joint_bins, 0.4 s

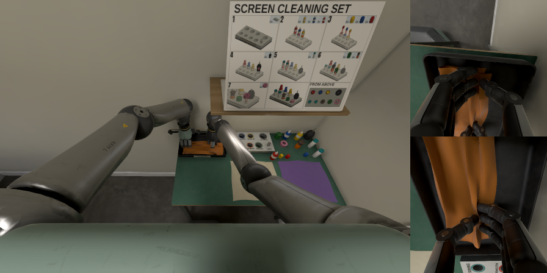R joints 34 -10 -15 49 -9 -86 28, 615 -44 22, -2 0 -100, 100 -1 -2, 0, tips 0 -8 144, 23 7 145, 0 9 146, -23 6 145. L joints 74 -2 -127 33 -58 22 -45, 621 113 21, -6 0 -100, 100 0 -6, 0, tips 0 9 143, 23 -10 146, 0 -9 146, -23 -9 146. Torso joints 871. Base. Head 0 54. Camera 128 0 787, 58 0 -81, 0 -100 0

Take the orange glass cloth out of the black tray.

125 128 129 138 127 121 128 0 128 128 128 128 128 128 128 128 128 128 128 128 134 141 140 155 129 108 135 9 128 128 128 128 128 128 128 128 128 128 128 128 128 128 128 128 128 128
